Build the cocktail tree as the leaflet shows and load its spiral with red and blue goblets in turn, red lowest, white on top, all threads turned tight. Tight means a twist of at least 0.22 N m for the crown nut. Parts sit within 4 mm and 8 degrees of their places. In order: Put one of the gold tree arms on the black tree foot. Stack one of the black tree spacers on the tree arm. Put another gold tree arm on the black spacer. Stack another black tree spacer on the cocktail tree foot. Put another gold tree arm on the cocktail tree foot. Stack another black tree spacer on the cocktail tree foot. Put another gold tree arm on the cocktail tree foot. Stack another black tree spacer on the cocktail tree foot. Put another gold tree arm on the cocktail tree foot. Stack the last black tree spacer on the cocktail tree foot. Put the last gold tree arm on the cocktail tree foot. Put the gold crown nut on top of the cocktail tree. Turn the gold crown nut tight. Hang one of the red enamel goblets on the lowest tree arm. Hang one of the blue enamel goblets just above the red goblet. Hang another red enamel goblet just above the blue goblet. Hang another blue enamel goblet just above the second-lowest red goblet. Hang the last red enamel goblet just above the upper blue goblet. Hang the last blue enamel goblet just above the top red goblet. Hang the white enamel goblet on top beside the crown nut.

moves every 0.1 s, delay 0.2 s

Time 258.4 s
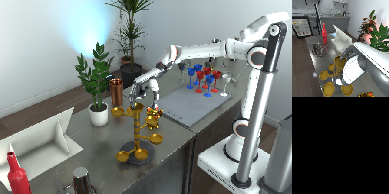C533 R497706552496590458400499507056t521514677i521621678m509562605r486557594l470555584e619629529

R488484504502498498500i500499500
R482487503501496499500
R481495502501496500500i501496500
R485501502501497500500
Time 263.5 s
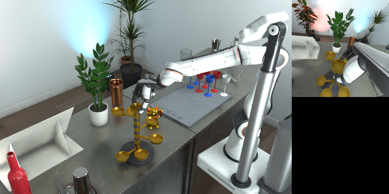C533 R489708553461591487469500595039t520525676i522606678m509564589r485561579l469560572e628630529

R502501499500518499500
R501501499500517499500
R502501499500516499500t507526495
R502501499500515499500
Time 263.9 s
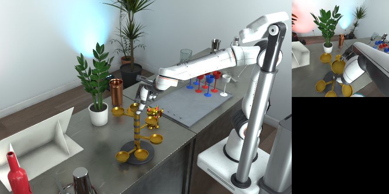C533 R489708553459591497492500600039t520525676i522606678m509564589r485561579l469560572e623629529

R502501499500513499500t510526496
R501501499500508499500
R501500500500504499500
hold
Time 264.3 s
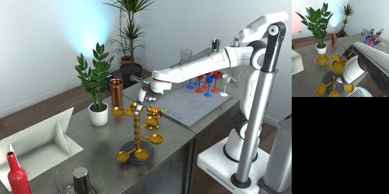C533 R489708552459591505513500599039t520525676i522606678m509564589r485561579l469560572e615629528

hold
hold
R501501500500506500500
R501501499500511500500
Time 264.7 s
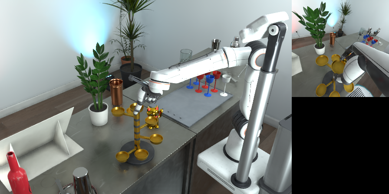C533 R489708552460592506515500599039t520525676i522606678m509564589r485561579l469560572e614629528

R501500499500513500500
R501500499500514500500
R501500499500514500500
R501500499500513499500t511526495i501474494
